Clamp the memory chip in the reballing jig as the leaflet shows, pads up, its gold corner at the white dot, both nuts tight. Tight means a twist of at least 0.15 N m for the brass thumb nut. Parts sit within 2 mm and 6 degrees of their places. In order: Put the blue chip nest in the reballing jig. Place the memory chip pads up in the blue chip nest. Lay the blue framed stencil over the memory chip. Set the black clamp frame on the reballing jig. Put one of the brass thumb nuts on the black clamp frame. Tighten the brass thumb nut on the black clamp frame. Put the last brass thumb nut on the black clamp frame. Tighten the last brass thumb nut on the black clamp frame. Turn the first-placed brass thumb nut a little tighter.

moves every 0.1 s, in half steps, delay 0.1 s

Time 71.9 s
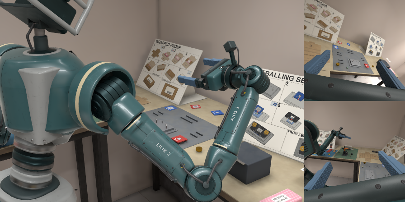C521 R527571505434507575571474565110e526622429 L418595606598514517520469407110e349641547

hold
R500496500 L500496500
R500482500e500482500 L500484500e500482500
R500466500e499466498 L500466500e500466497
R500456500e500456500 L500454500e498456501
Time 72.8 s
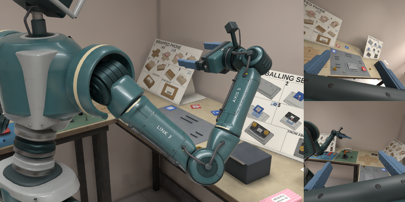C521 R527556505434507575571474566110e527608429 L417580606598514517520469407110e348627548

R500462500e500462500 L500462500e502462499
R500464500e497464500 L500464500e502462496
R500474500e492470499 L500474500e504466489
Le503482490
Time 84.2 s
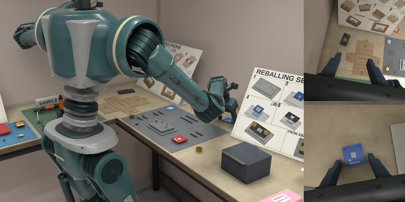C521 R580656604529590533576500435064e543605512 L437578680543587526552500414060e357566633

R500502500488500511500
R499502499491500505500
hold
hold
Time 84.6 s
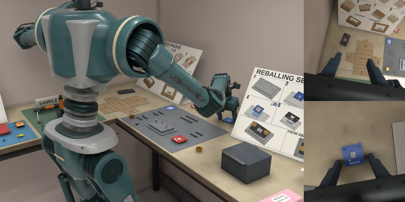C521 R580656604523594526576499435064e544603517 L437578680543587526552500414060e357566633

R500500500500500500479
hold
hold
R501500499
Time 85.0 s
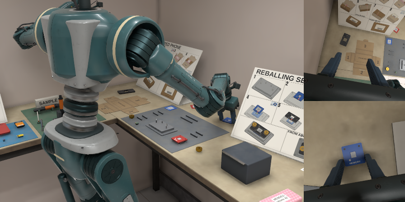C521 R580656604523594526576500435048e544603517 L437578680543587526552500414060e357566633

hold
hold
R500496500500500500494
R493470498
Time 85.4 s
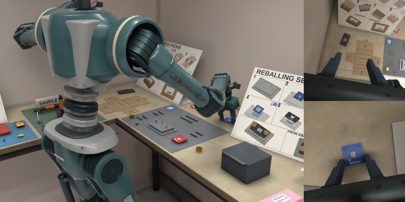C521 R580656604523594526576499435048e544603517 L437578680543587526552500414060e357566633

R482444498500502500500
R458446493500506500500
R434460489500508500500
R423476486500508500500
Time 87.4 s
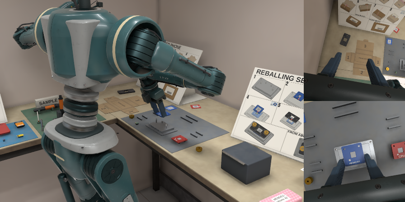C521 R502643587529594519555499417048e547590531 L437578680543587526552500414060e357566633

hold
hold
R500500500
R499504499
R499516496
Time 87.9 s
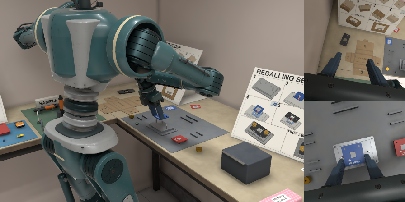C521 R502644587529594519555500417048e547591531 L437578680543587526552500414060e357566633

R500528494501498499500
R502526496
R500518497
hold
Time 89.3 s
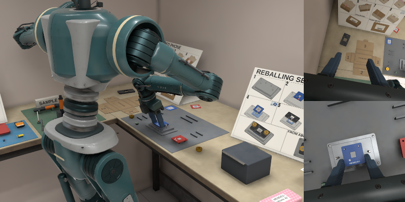C521 R502652586529594520556500417048e546594529 L437578680543587526552500414060e357566633

hold
hold
hold
R500500500500500500500
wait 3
R500500500500500500510
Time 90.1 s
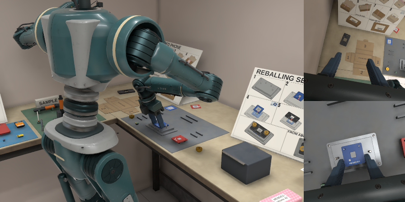C521 R502653586529594520556500417048e545594529 L437578680543587526552500414060e357566633

R500500500500500500507
hold
hold
R499494501500498500500
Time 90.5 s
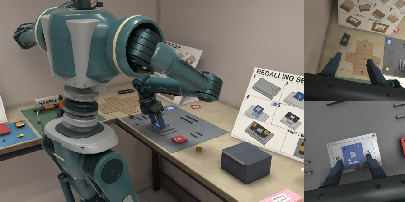C521 R502653586529594520556500417054e545594529 L437578680543587526552500414060e357566633

R494472503500492500500
R490456507501486499500
R487466510504476499500
R484482512503466500471
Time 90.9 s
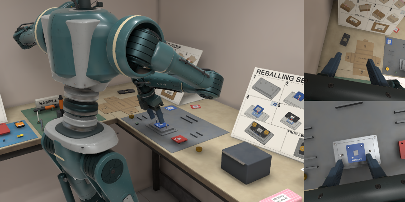C521 R499646587527593525565501424055e547591530 L437578680543587526552500414060e357566633

R483490514503462500500
R480494514506462500500
R480496514506462500500
R481498515504464499500
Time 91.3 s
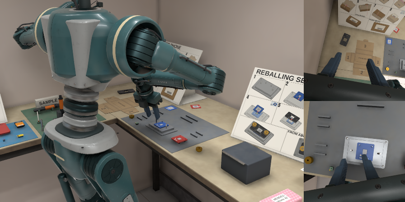C521 R496644590520592533583502444031e548589531 L437578680543587526552500414060e357566633

R480500514503464500500
R480500514504462502500e510478504
R480500514506462500500
R480500514504464499500
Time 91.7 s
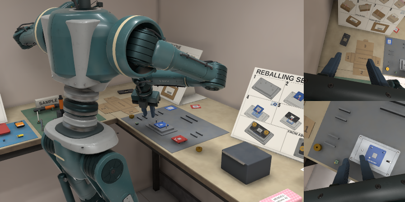C521 R491644594509591542596503473026e550584532 L437578680543587526552500414060e357566633

R479500512503464500500
R479502512504462502500
R480502511506462500500
R480502511506464500500
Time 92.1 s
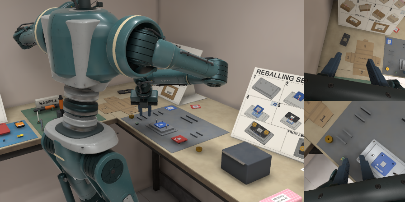C521 R486645596497589545600503502026e551581532 L437578680543587526552500414060e357566633

R479502512504464502500
R479502512503462500500e503478511
R480504511504462499500e501476516
R480502511506464500500e500478514
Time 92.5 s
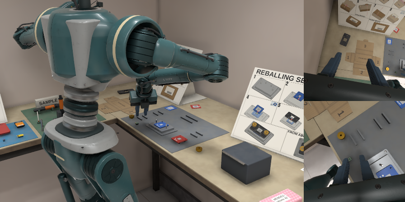C521 R482645598486588545596501527026e552578534 L437578680543587526552500414060e357566633

R479502509504466502500
R481502509504468502500
R487502507503476500500
R491500505501484499500
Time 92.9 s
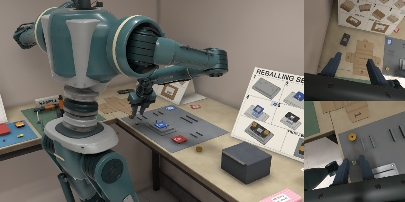C521 R477646600474587543585500552026e551574537 L437578680543587526552500414060e357566632

hold
hold
R497526494500498500500
R495550489500496500500
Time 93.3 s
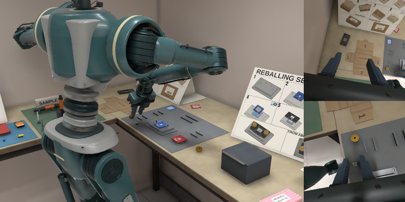C521 R476648600473587542583499555026e551574538 L437578680543587526552500414060e357566632

R496546490e493524496
R500526497
R501512499
hold
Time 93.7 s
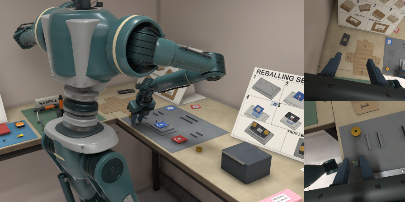C521 R476655599472587542583500556026e550578537 L437578680543587526552500414060e357566632

hold
hold
R500500500500500500486
hold
hold
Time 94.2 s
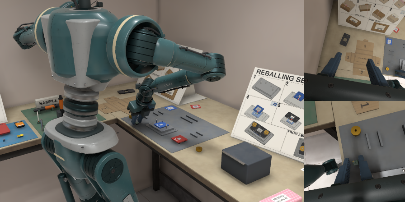C521 R476655599472587542583500556017e550578537 L437578680543587526552500414060e357566632

hold
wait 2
R517468492
R539440482
R563444470501500501500e549442450
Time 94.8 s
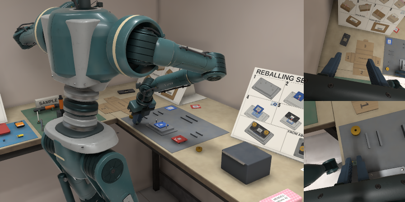C521 R479650598472587542583499556013e554573534 L437578680543587526552500414060e357566632

R584462458e554440429
R596476453e550444416
R592486454501500501500e540452415
R570508463e523476437
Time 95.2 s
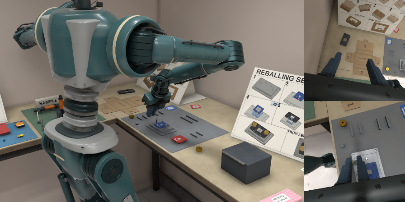C521 R495643590472586542583499556013e562564521 L437578680543587526551500414060e357566632

R544528477e509498466
R523524489
hold
hold
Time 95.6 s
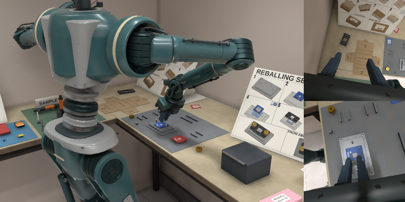C521 R506647584471586542583500556013e565561512 L437578680543587526552500414060e357566633

hold
R490506513
R484514524
R485520522
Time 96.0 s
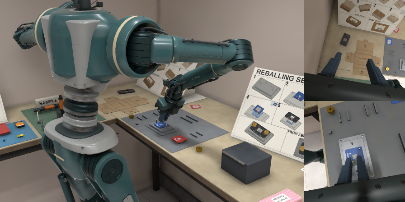C521 R505648586471586542583500556013e565562513 L437578680543587526552500414060e357566633

R491522514
R496518507
R499512501
hold
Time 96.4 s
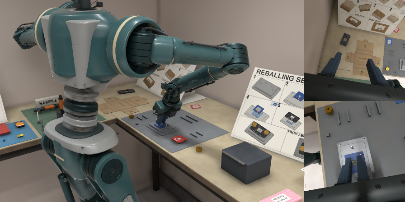C521 R503652589471586542583500556013e563566517 L437578680543587526552500414060e357566633

hold
hold
R500500500499500499507
hold
hold
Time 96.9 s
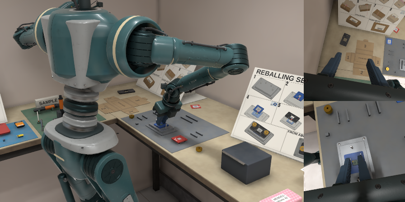C521 R503652589472586542583500556020e563566517 L437578680543587526552500414060e357566633

hold
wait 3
Le508516503
Le515528505
R501496499500498500520 L503502500500502500500e517524506
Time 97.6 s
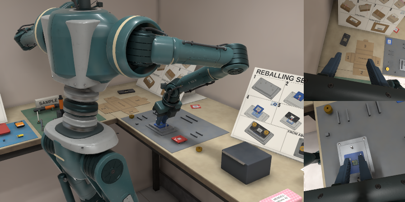C521 R503652589472586542583499556020e563566517 L437578680543587526552500414060e358568633

R503472494500496500500 L514514492500508503500e504498504
R506450489497492500500 L531528484497516506500e498476507
R513456476494480497500 L549542476496524507500e508472514
R519476468493470493500e506454489 L561552472496530510500e535506525
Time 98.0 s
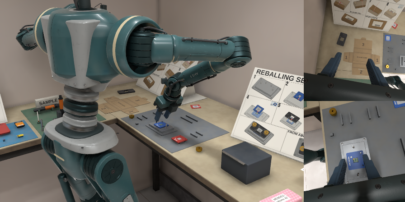C521 R504645586470587539579500561040e564560517 L442582678542588521544500410060e360568634

R522490462493468493500e508478476 L567558469497534511500e559544530
R522496459492468494500e508488473 L573558466497536511500
R522500459492466491500e506498475 L570560466497536511500
R524502461493466490500e506504472 L567558469497536511500
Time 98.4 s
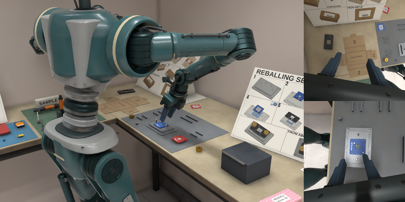C521 R509643578467591526562500578040e566553512 L457595671538592507519500402060e371574640

R525504460495466491500e505498476 L567560469498536513500
R525506460495466491500e503492483 L567558469501536513500
R525506460495466489500e503494483 L567558469503536511500
R525506460495466489500e505500476 L566558470501534510500
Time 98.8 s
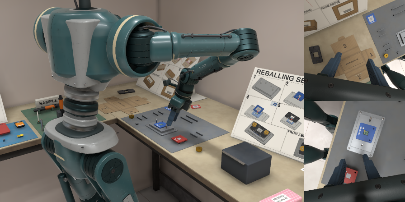C521 R515644569469594514539500592040e567553507 L472608664529596497490500400060e388583643

R528506460496466490500e502508476 L566558470503534511500
R526506461497468489500e503500475 L567558469504534510500
R526506461497468489500e502494482 L567558472504536510500
R526506461497466489500e502500476 L566558473505536511500
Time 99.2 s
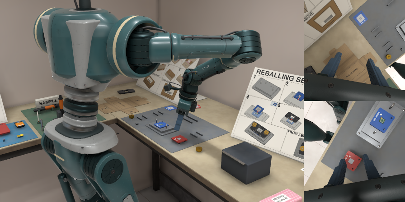C521 R521645560475597504515499599040e567553502 L487622657519598492464500407060e405589643

R526508461499466490500e501512469 L567558472507534510500
R526508461500468489500e501506469 L567558472507534510500
R526506461500468489500e499508467 L566558473508534509500
R528504462500466489500e500510459 L567558475508534509500
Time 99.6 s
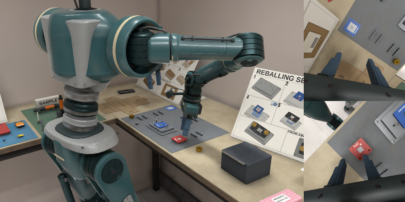C521 R527647550485599498486499599040e567555493 L504637650508599494437500422060e427592639

R526506461503466489500 L566556476508534509500
R528506462503468489500e497502459 L563550476508532506500
R526506464503468489500e494510456 L544538483507524504500
R525506465504468490500 L527524491504514502500
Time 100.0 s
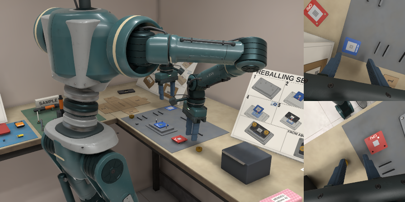C521 R533648543493600498464499593040e567556486 L516647645501600497422499438060e440591634

R522504471503472492500e492506460 L520518492503510500500
R517502478502480493500e492508466 L517512495503508500500
R512504483502486496500e494508470 L510508496503504500500
R507502490503490497500e495504483
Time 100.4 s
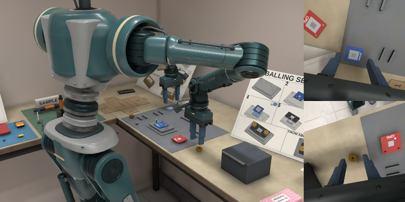C521 R538649537499600500446500584040e565558476 L520650643500600500417500444060e446590630

R503500494
hold
hold
hold
L500524500
